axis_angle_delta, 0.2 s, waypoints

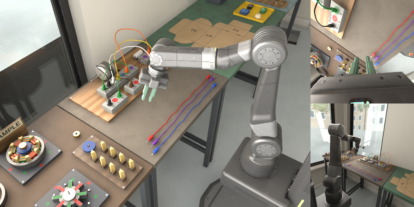R 527 172 992, 17 31 -94, -76 -56 -32, 19. Base. Camera -49 845 1839, 44 -55 -71, -80 -60 -3

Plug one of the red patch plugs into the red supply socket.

position: -1.9 0.5 -0.4; rotation: 0.56 0.58 -0.59 9.3
base: 0.0 0.0 0.0
